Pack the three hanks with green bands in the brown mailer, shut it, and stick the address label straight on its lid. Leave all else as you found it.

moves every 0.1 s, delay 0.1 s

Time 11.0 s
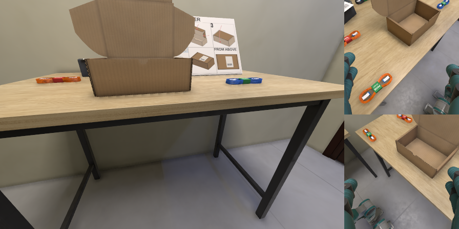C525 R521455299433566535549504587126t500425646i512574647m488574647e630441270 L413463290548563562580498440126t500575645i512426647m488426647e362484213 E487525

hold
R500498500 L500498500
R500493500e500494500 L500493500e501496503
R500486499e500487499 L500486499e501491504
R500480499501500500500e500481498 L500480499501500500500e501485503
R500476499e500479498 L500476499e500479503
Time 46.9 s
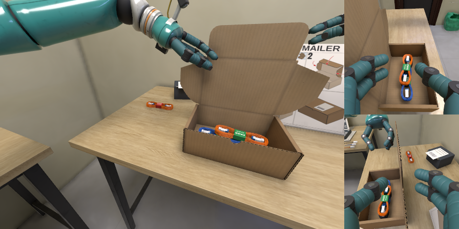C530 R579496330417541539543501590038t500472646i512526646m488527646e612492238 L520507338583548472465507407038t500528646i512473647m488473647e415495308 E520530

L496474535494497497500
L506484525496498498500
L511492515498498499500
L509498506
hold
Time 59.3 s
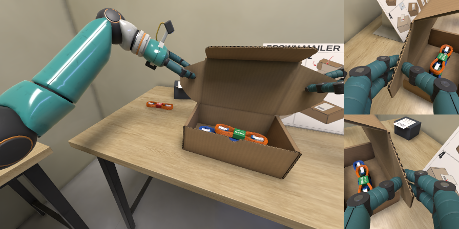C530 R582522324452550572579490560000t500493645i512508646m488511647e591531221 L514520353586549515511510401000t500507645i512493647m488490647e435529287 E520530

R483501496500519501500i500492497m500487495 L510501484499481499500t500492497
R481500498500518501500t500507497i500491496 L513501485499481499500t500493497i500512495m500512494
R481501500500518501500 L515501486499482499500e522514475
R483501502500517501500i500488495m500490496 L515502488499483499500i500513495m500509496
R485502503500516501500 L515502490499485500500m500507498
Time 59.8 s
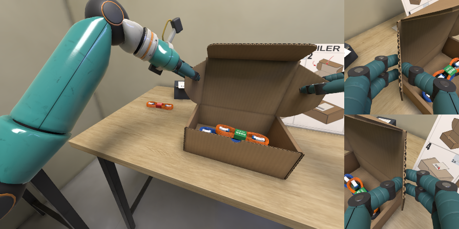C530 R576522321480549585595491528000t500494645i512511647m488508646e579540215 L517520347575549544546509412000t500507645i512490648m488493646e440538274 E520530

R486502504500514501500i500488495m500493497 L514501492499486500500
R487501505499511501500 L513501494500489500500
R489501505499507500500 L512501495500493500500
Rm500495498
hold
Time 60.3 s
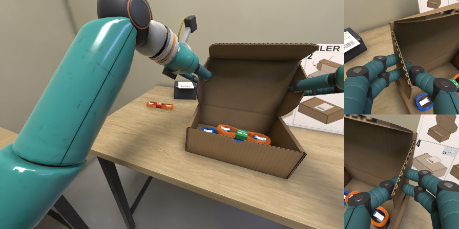C530 R571521322501549587600492503000t500493645i512513647m488507646e566543217 L521520344563549561567507426000t500507645i512488648m488493646e450542265 E520530

L506502498i500516494m500505498
hold
hold
R492502505500497500500 L509502495500500501500
R489503506501496500500 L511503492500499500500
R489505502501496500500 L509505490501501499500
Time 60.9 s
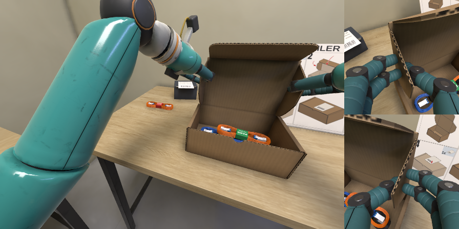C530 R571522323502548587600492503001t500493645i512514647m488507646e565544217 L522520344561548563568508427000t500508645i512487648m488493646e451542264 E520530

R489507498502496500500 L506507489502502499500
R488511493503496500500 L503511486502503498500
R487514490504497500500 L502514483502503497500
R487517489505497500500 L501518482503503497500t500492496i500521492
R488519489505496500500 L501520483503503496500
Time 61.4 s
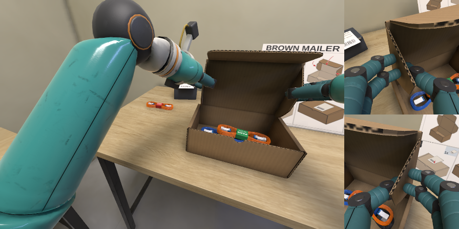C530 R568524319501542591600491503003t500493645i512517648m488509647e562547209 L521523338562542566570508429002t500507645i512485649m488492647e449546255 E520530

R490521491505496501500 L502522486503503496500
R491522494505497501500 L503523489503503497500
R493523498505497500500 L504525493503503497500
R495523501504497500500 L505525497503503497500
R496520504504497501500 L506522500503503497500
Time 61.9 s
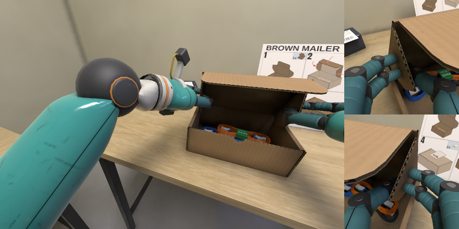C530 R566533313501531595600491502003t500493645i512518648m488509647e556550193 L518531332565531570571508430002t500508645i512485649m488492647e441549240 E520530

R496518505504497501500t500508496i500481493 L506520502502503498500
R497515505502497500500 L506517502501503499500
R497511505501498500500 L506512502501502499500
R496506505 L505508501
hold
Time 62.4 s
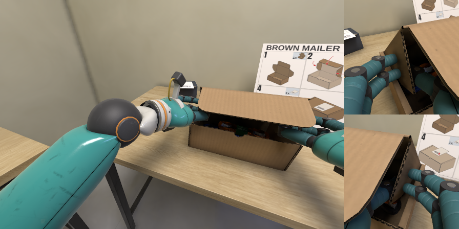C530 R566540314500524597600492502002t500493645i512517648m488509647e556550187 L519538333567523570571509430001t500508645i512486648m488492647e437550236 E520530

hold
R495502502t500506497i500486495m500496498 Lt500494497i500515495m500504498
R495502500t500502499i500495499m500499499 L503504497t500498499i500505498m500501499
R493502493t500499500i500501500m500501500 L500504490t500501500i500499500m500499500
R492501484499497499500t500498500i500502500m500502500 L496502483t500502500i500498500m500498500
R496499475498496500500t500496500i500503500m500503500 L487500478498503502500t500504500i500497500m500497500
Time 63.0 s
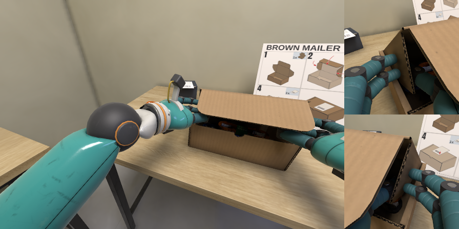C530 R565541313500524597600492502004t500493645i512518648m488510647e555550186 L518539332567523570570508430003t500509645i512485648m488491647e436550235 E520530

R506497470497494501500t500495500i500503500m500504500 L477498480497505502500t500505500i500497500m500496500
R525496474493490502500t500487500i500507499m500510499e551488480 L465496496493510503500t500512500i500491499m500488500e443493525
R543493484490484504500i500504499m500509500e580476494 L457491514490515504500t500519500i500485499m500481500e427481557
R549486501486481507500i500500499m500506500e597463516 L459476524489519507500t500525500i500479498m500477500
R548481516481480509500i500496499e591454539 L467461526490522511500t500528500i500475499m500473500
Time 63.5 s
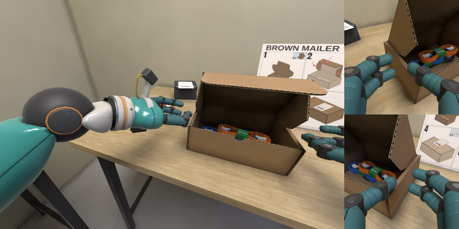C530 R571539300488531594599495515019t500484646i512524648m488516646e576544176 L506537326574530561562505422018t500517646i512479648m488484647e414546243 E520530

R540476530479481512500 L482447522492522513500t500524500i500478499m500476500
R529473539478482513500 L496440518494521513500i500486500
R516478542479484511500 L512448514496519512500
R506482543481487509500 L524458511499516510500i500498500
R496488543482489507500 L533467508501514508500
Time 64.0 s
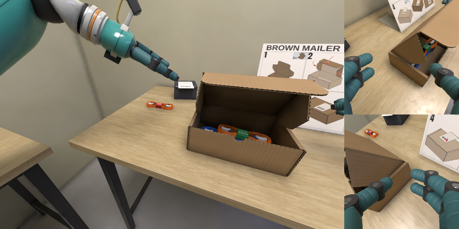C530 R591528315447555564584528546025t500478645i512521646m488520647e609519208 L498512336581555521524502403083t500551646i512450647m488451647e401519286 E520530

R483493546483491505500 L542475506503511507500
R472500546484492502500 L549484504503510505500
R466502542486493501500 L552490502504509504500
R463503535489496500500 L550495499504507503500
R464505522494498499500 L542503494
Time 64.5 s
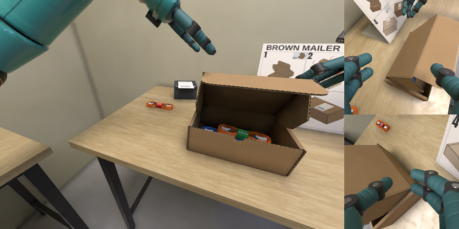C530 R581525338432565535572550548025t500478645i512521646m488520647e601499247 L521500339577564506502508400085t500552646i512450647m488450647e423504305 E520530

R465505512497499499500 L533509491501501500500
R467505507 L524510492
R468503505 L517508494500500500500
R474504503 L508505497
R481503503
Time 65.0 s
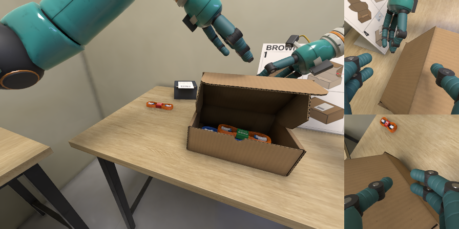C530 R562528345432567529571552546025t500478645i512521646m488520647e591498255 L538503335576565505498510400085t500552646i512450647m488450647e436504307 E520530

R490502502 L500500500
R497501500
hold
hold
R500500500
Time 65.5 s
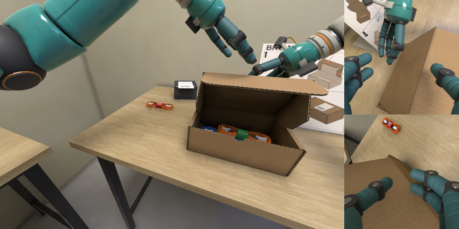C530 R557528346432567529571552546025t500478645i512521646m488520647e589499256 L539504335576565505498510400085t500552646i512450647m488450647e436504307 E520530

hold
R499501499 L498503496
R498501497 L496507491
R497502495 L494511486
R496502493500501500500 L493514482
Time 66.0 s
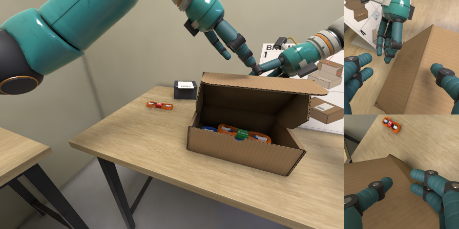C530 R556529345432567529571552546025t500478645i512521646m488520647e589500255 L538506332576565505498510400085t500552646i512450647m488450647e435506306 E520530

R495503492 L493514482
R494504491 L494512484500501500500
R493503491 L495512487501501500500
R493503491500500501500 L496515489502500500500
R494503492 L496517491503500499500
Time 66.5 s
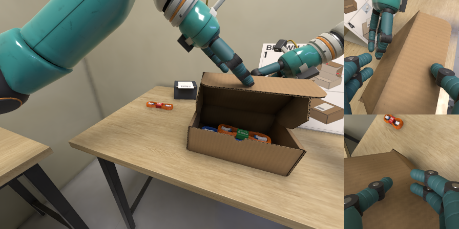C530 R553530341432567530572552546025t500478645i512521646m488520647e591505251 L534513324576565506498511401085t500552646i512450647m488450647e429512301 E520530

R495503493 L496517492503500499500
R496503494 L498515494505500498500
R496503495 L500514499509501497500
R498501496 L501514503511501496500
R499501498500500500500 L502513506512500495500
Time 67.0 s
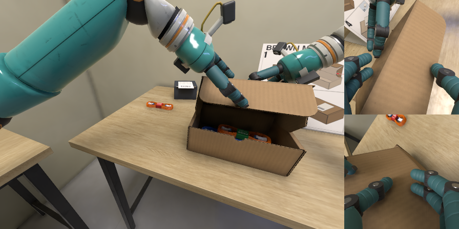C530 R551531337432567530572553546026t500478645i512521646m488521647e592509248 L533521321579561512498522402086t500552646i512450647m488450647e424519296 E520530

L503511509512500495500
L504510511510500496500t500499500
L505509512508499497500
L505508513506499498500t500498500
Rm500498499 L505505512504500498500
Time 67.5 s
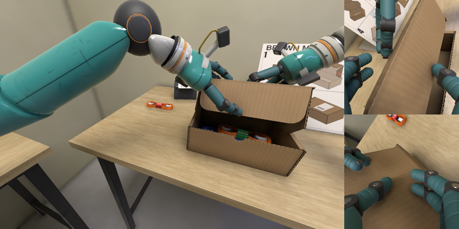C530 R550531337432567530572552546026t500478645i512521646m488521647e592509247 L535526327583552522501539408086t500553645i512450647m488450647e422524291 E520530

L504503509503500499500t500497500
L502502506
Rm500498500 L501501503
L500501501501500500500
Lt500497500
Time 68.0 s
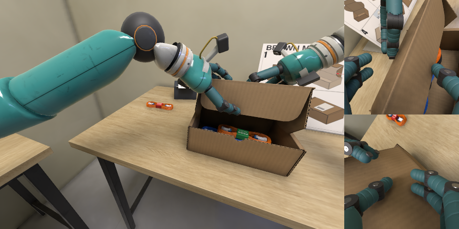C530 R550531337432567530572552546026t500478645i512521646m488521646e592509247 L536527330583550524501542409085t500552645i512450647m488450647e423524291 E520530

Rm500497500
R499502498 L500503501
R498503497 L500508501
R498505496m500497499 L500512501
R498505495 L500513501
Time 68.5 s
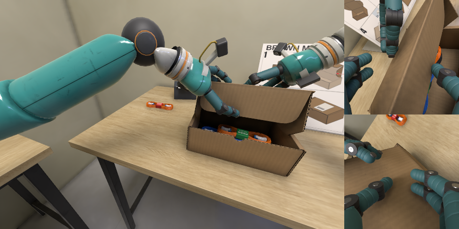C530 R550532337432567531572552546026t500478645i512521646m488521647e592510247 L536529330583550524501542409085t500552645i512450647m488450647e422525290 E520530

R498505495 L498513495
R498506495 L495514487
R498506496 L496511487
R498506496 L498506494
R498506497m500501501 L500502499
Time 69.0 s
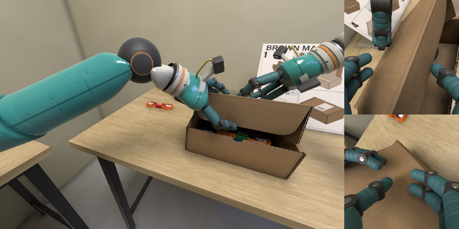C530 R550534335432567531572552546024t500478645i512521646m488517645e593512245 L535536326583550524501543409085t500551645i512450647m488450647e420528286 E520530

R498507496m500502501
R498509495m500503502 L500498497
R498510496m500505502 L498495493
R498511496m500508503 L492489491
R498512496m500511504 L484483493t500498501
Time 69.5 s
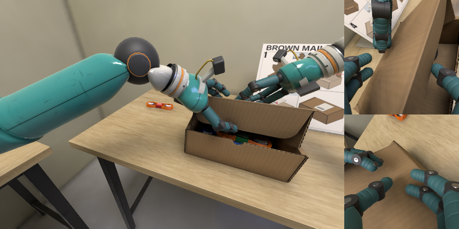C530 R549535334432566531572552546021t500478645i512521646m488513644e593513243 L534535323583550524501543410085t500552645i512450647m488450647e419529285 E520530

R498513496m500513505 L476479499
R498514496m500515506 L471477506
R498514497m500517506 L470476511
R498515497m500519506 L472477513t500494501
R499513499m500521506 L477482510t500496500
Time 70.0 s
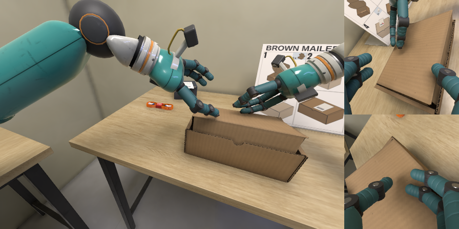C530 R548539332432567530572552546022t500478645i512521646m488513644e592515242 L520523325583550525501543410085t500552646i512450647m488450647e408524286 E520530

R500509500m500521505 L484487506t500500499
Rm500522505 L491493503t500502499
R500508500m500523505
Rm500525505
Rm500526505
Rm500527505
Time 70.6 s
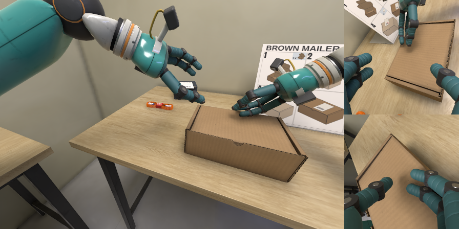C530 R548540332432566530572552546022t500478645i512521646m488514645e592516242 L514519327583550524501543410085t500551645i512450647m488450647e402519287 E520530

Rm500528505
Rm500529505
Rm500530505
Rm500531505
Rm500532505 L501500503
Rm500533504
Rm500534504
Rm500535504
Rm500535504
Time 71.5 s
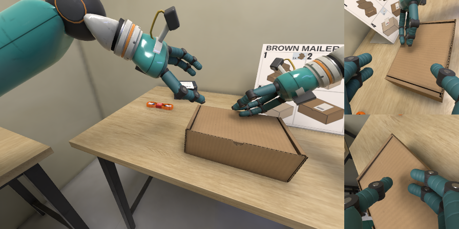C530 R548540332432566530571552546023t500478645i512521646m488517646e592516242 L514519327583550524501543410085t500551645i512450647m488450647e403519287 E520530

R503509501t500505500i500495500m500512504 L501500503t500495500i500504499m500504499
R507507500499502500500m500502502 L501501509502498501500t500488500i500511499m500511499
R513502497499503500500t500505500m500499501 L501502517505495502500t500488500i500511500m500511500
R521493493499505500500t500503499m500500501 L502503528509492504500i500512500m500513500
R527484491500507500500t500509497i500494498m500496499e519496485 L502503537512489507500t500496500i500512500m500512500
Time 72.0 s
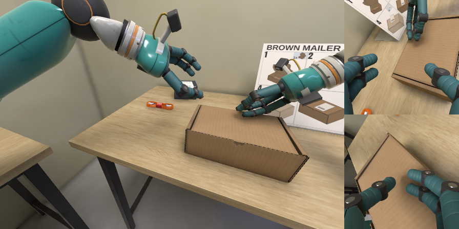C530 R551539331433567532573553544015t500483645i512516646m488514646e593516240 L514519333581550531504547412065t500541645i512459646m488459646e404519287 E520530

R528481490501507500500t500501500i500499500m500500501 L501504546514486510500t500492500i500512500m500512500
R525483491500506500500t500499501m500501500 L501505553515485513500t500489500i500510500m500506500
R519487494500505500500 L502505555514485515500t500489500i500505500m500505500
R512493496500503500500 L502505556512484516500t500495500i500504500m500504500
R506498498 L504505556511484517500t500499500i500501500m500501500
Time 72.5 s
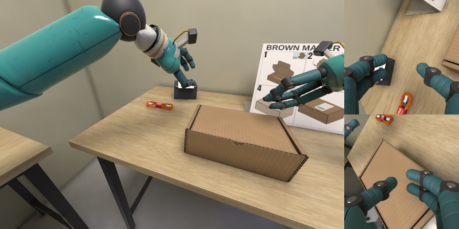C530 R564531327437567540578552535013t500485645i512515646m488515646e602514233 L515521360557553562511570429040t500529645i512472646m488471646e416517295 E520530

L505505556509484518500t500494498i500506499m500505499
R500500500 L506507556507484518500t500499500i500501500m500501500
L508508554505485518500t500494499i500504499m500504499e553472518
L508508547503487517500t500501501i500498501m500500501
L507507540501489514500
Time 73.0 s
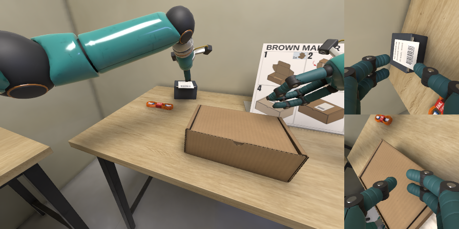C530 R565530326437567540578552535014t500484645i512515646m488515646e603514232 L518524391519556580504581442032t500525645i512476646m488475646e441507305 E520530

L505508527500492510500
L504506517500495507500i500499500m500499500
L502504508t500501500
hold
hold
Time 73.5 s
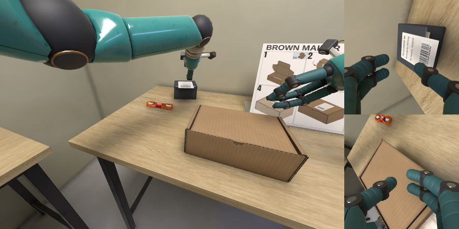C530 R565530326437567540578552535014t500484645i512515646m488515646e602514232 L520527402503557582499582443036t500527645i512474647m488474647e460496307 E520530

R500501500
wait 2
R500501500 L499502499
L499502498
R500501500
hold
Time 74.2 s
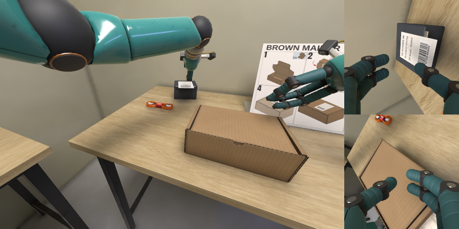C530 R565530326437567540578552535014t500484645i512515646m488515646e603514232 L520527401503557582499582443036t500527645i512474647m488474647e459497307 E520530

hold
L500507500
L500514500
L499521499
L499524499
L499527499500501501500
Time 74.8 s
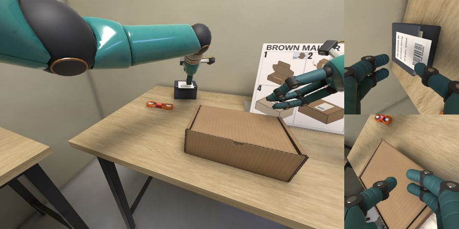C530 R565530326437567540578552535014t500484645i512515646m488515646e602514232 L519533401503557582499582443036t500527645i512474647m488474647e460499306 E520530

L499527500
L499522504
L499514509
L500507511
L500502510
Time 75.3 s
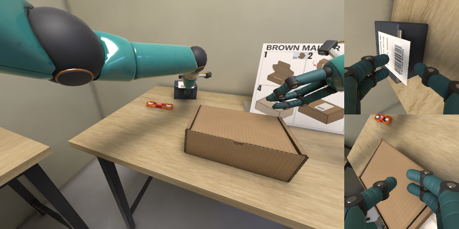C530 R565530326437567540578552535014t500484645i512515646m488515646e602514232 L519544402503557582497582443036t500527645i512474647m488474647e464501303 E520530

L501500506
hold
hold
L499500500
hold
